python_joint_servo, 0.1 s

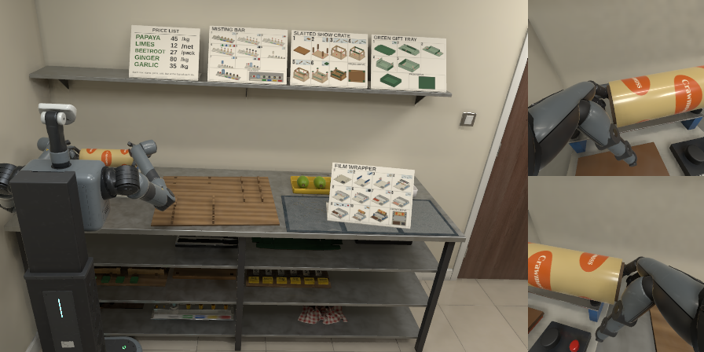R joints 37 29 -21 92 35 -61 49, 723 -122 163, 16 51 -85, 99 -11 12, 66, tips 17 -13 122, 28 95 126, 6 44 75, -13 40 67. L joints 35 27 -13 92 37 -66 41, 719 166 164, 14 -51 -85, -99 -12 -9, 72, tips 17 13 122, 29 -107 123, 6 -44 75, -13 -40 67. Torso joints 676. Base. Camera -1428 -597 1131, 90 -10 -43, -8 -100 6
right.servo_j([0.648, 0.499, -0.372, 1.598, 0.616, -1.066, 0.857])
right.gripper.move(0.066)
right.move_thumb(0.017, -0.013, 0.122)
right.move_index(0.028, 0.095, 0.126)
right.move_middle(0.006, 0.044, 0.075)
right.move_ring(-0.013, 0.040, 0.067)
left.servo_j([0.605, 0.466, -0.219, 1.600, 0.650, -1.148, 0.712])
left.gripper.move(0.072)
left.move_thumb(0.017, 0.013, 0.122)
left.move_index(0.029, -0.107, 0.123)
left.move_middle(0.006, -0.044, 0.075)
left.move_ring(-0.013, -0.040, 0.067)
torso.move(0.676)
base.move(0.000, 0.000, 0.000)

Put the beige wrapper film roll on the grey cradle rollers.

right.servo_j([0.649, 0.501, -0.375, 1.608, 0.616, -1.064, 0.850])
right.move_thumb(0.017, -0.012, 0.122)
right.move_ring(-0.013, 0.041, 0.067)
left.servo_j([0.606, 0.467, -0.224, 1.608, 0.649, -1.147, 0.706])
left.gripper.move(0.073)
left.move_index(0.030, -0.112, 0.121)
base.move(0.005, 0.000, 0.000)
